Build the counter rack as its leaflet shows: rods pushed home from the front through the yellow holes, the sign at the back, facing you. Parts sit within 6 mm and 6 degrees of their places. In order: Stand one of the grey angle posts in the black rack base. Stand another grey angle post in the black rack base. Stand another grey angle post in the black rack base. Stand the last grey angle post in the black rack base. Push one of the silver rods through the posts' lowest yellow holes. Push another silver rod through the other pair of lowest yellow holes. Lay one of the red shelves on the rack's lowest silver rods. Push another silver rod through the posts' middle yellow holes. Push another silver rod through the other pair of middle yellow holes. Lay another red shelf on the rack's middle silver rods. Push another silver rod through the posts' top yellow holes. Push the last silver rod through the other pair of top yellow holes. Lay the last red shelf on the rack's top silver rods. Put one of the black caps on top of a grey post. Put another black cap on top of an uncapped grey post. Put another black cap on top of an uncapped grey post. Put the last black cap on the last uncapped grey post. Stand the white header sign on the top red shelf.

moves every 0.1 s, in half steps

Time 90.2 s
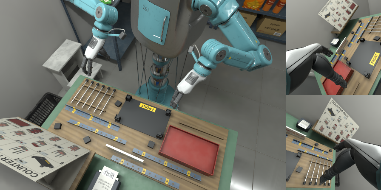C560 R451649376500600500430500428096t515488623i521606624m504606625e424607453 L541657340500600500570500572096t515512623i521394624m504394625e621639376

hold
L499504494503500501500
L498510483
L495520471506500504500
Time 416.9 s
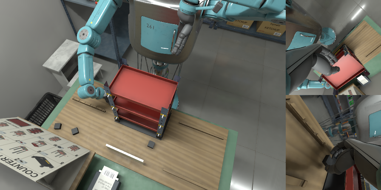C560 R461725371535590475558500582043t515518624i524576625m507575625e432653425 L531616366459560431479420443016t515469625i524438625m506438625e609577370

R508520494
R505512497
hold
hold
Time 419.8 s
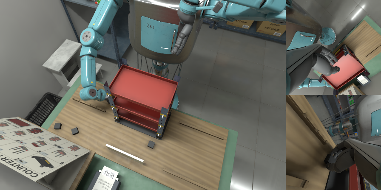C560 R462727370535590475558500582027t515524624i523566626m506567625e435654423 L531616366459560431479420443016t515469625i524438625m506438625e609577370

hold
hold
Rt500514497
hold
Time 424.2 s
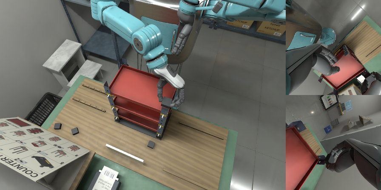C560 R522632321485591461592498461027t515525624i524567625m506567625e464596404 L531616366459560431479420443016t515469625i524438625m506438625e609577370

hold
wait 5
R500502500
R500508500498500501500
R501512502496500502500
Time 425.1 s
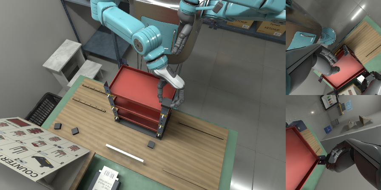C560 R522633321485590460592498461027t515525624i524567625m506567625e463596404 L531616366459560431479420443016t515469625i524438625m506438625e609577370

R502512504496502502500
R501510502
R502506499498500501500
R500506500
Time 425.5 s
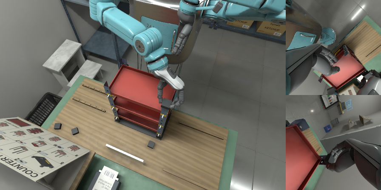C560 R522635321484590459592498460027t515525624i524567625m506567625e462597404 L531616366459560431479420443016t515469625i524438625m506438625e609577370

R500508500
R500512500
R500512500
R500512500
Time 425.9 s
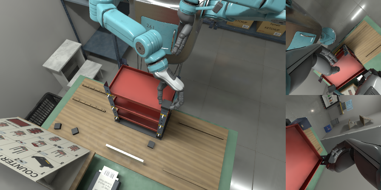C560 R522637322484589458592498461027t515525624i524567625m506567625e462597404 L531616366459560431479420443016t515469625i524438625m506438625e609577370

R500512500
R500512500
R500510500
hold
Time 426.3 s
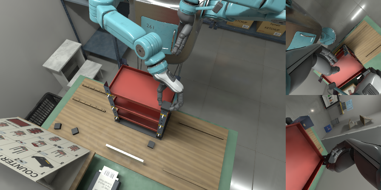C560 R522640322484589458592498461027t515525624i524567625m506567625e462599404 L531616366459560431479420443016t515469625i524438625m506438625e609577370

hold
hold
Rt501508498i500497499m500496498 L498494501500502504500
Rt500501500i500499500m500499500 L499484503502502508500
Rt500499500i500501500m500501500 L499470507505504515500
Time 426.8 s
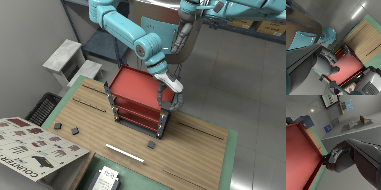C560 R522640322484589458592498461028t515524624i524567625m506568625e462599404 L531615366457559432481420443016t515469625i524438625m506438625e611577370

Rt500499500i500502500m500501500 L496458511507506523500
Rt500498500i500502500m500502500 L496446515508510530500
R500500500t500498500i500503500m500503500 L498438514510510533500
R502492504t500494500i500507500m500507500 L500440513509510531500
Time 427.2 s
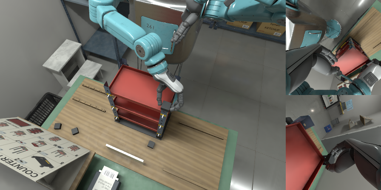C560 R522640322484589458592498461032t515522624i524569626m506569626e462599404 L530606369444554437491420440016t515469625i524438625m506438625e618580372

R503482510t500496500 L501450511509508527500
R505466515 L500466509505506520500
R508450521499500498500 L500480504504504512500
R504436521498502496500 L501490502
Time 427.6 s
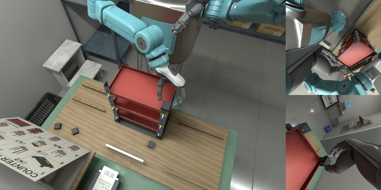C560 R523633324484589458592498461043t515518624i524576626m507576626e460594405 L530596371432546443502423436016t515469625i524438625m506438625e622583374

R495426516496502493500 L500496500501500502500
R479412504492504488500 L498500501
R466406490488506486500
R453406481485508483500
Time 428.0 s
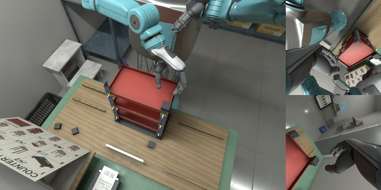C560 R520615325489588453590489458043t515518624i524576626m507576626e456587409 L530595371432546443503423436016t515469625i524438625m506438625e622583374

R448410477484508481500
R443412475483510479500
R443418475481510480500
R448432477483508484500
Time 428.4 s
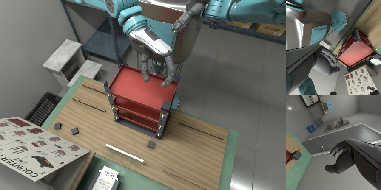C560 R509596320498582443584471455043t515518624i524576626m507576626e449585412 L530595371432546443503423436016t515469625i524438625m506438625e622583374

R457446481487506487500
R471462488491504491500
R481478494495504494500
R492490497496502497500
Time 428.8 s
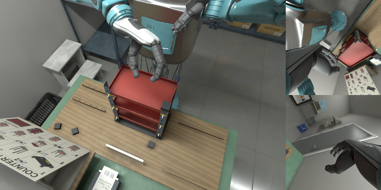C560 R502587317502578438580461454043t515518624i524576626m507576626e446584413 L530595371432546443503423436016t515469625i524438625m506438625e622583374

hold
hold
hold
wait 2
R499508498e500512496 L500508500e498510496
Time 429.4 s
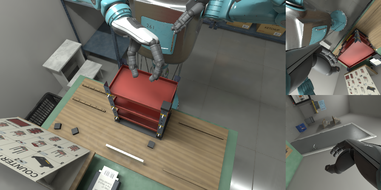C560 R502587317502578437580461454043t515518624i524576626m507576626e446584413 L530595371432546443503423436016t515469625i524438625m506438625e622583374

R499522498e497526495 L499520498e491530487
R498536496e495538494 L498534496e487552478
R498546496e493544495 L498546496e485562474
R499554498502500499500e487550493 L499556498e487568473
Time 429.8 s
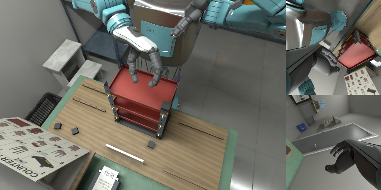C560 R502594316502578437580461454043t515518624i524576626m507576626e445592412 L529602371432546443503423436016t515469625i524438625m506438625e620592370

R500550500e488546495 L500550500e489560479
R500546500e488544495 L500546500e489554483
R500544500e488544495 L500544500e489552483
R500540500e490540494 L499540498e490548485
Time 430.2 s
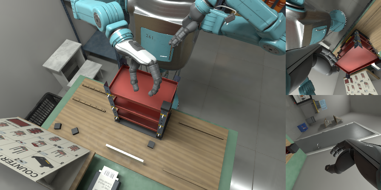C560 R502605316502578438580461454043t515518624i524576626m507576626e443601411 L529613371432546443503423436016t515469625i524438625m506438625e618604366

R500540500e491538496 L499538498e490546485
R500540500e490540494 L500540500e488548486
R500540500e489544492 L500542500e487550484
R500540500e489544492 L500542500e487548482
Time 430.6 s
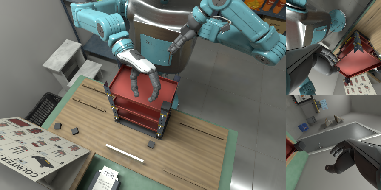C560 R502613316502578438580461454043t515518624i524576626m507576626e441610409 L529621371432545443503423436016t515469625i524438625m506438625e616614362

R500536500e490538494 L500536500e487542484
R501534502e490536494 L501532502e488540486
R501532502e492538493 L501532502e486542485
R501524502e494538492 L501526502e480540483
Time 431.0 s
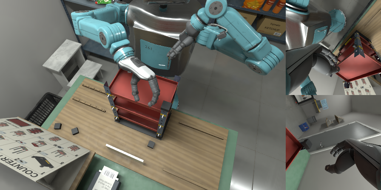C560 R502621316502578438580461454043t515518624i524576626m507576626e439618408 L529629371432545443503423436016t515469625i524438625m506438625e613624359

R501510502498500501500e496526493 L501514502e482526487
hold
R502498504
hold
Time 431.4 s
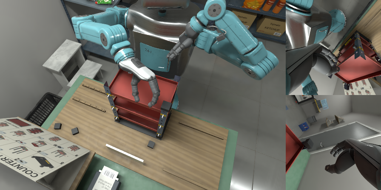C560 R502621317502578437580461455043t515518624i524576626m507576626e438621407 L530630371432545443503423436016t515469625i524438625m506438625e611627357

L499502498
hold
R497502499
R489506501501500497500
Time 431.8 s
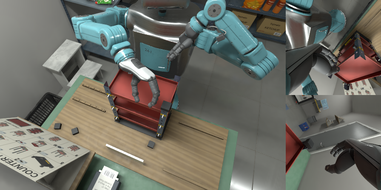C560 R502622317502578437580461454043t515518624i524576626m507576626e438621407 L530630371432546443503423436016t515469625i524438625m506438625e611627357

R475512499501500493500
R453522496500498487500
R433532496497498481500
R413544497496498475500
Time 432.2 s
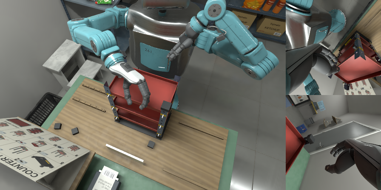C560 R493626316509577437577454455043t515518624i524576626m507576626e430628409 L530630371432546443503423436016t515469625i524438625m506438625e611627357

R402552496496500470500
R400560497495502469500
R404566497494506465500
R412570495493510463500
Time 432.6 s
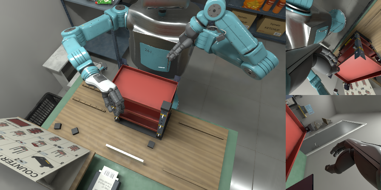C560 R473638315525571434563436456043t515518624i524576626m507576626e416646416 L530630371432546443503423436016t515469625i524438625m506438625e611627357

R420572493491512464500
R429572493492514466500
R436572494495518467500
R446568496495520467500
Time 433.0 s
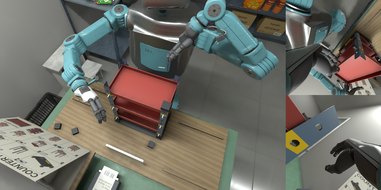C560 R458652313535559427540420454043t515518624i524576626m507576626e410664423 L530630371432546443503423436016t515469625i524438625m506438625e611627357

R452566497495520467500
R454566498495522469500
R455566500496524470500
R456566502499526471500
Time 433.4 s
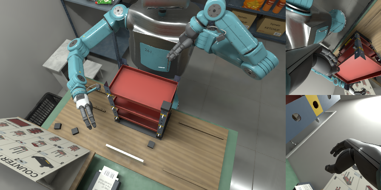C560 R448666313535548420513413453043t515518624i524576626m507576626e409676430 L530630371432546443503423436016t515469625i524438625m506438625e611627357

R454568503503526470500e492514524
R453566505505526470500e493512521
R454568507509528473500
R454562507512528479500
